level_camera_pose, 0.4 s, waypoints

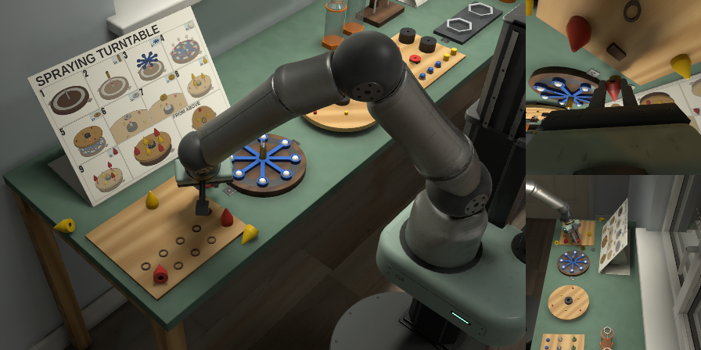R -114 924 936, -2 86 51, -99 4 -11, 26. Camera 978, 0 69 72, 100 -1 0
R472731484498586551401504489026

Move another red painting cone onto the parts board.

R461735486518554582402500521024
